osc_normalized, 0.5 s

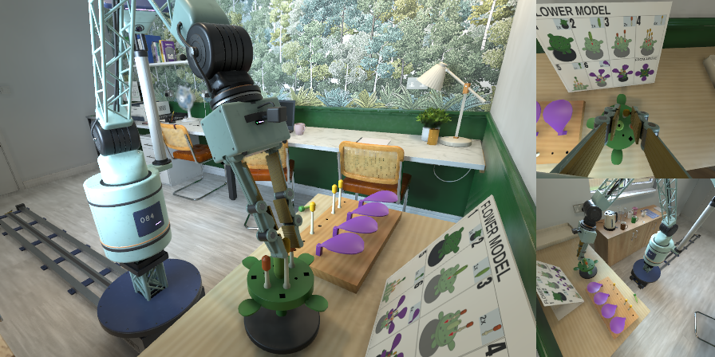R 921 -202 217, 40 -9 -91, -22 -97 0, 28. Camera 1132 -547 493, -53 76 -37, 83 56 -4

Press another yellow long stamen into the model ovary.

[-0.187, 0.359, 0.280, 0.000, 0.000, 0.000, 0.69]
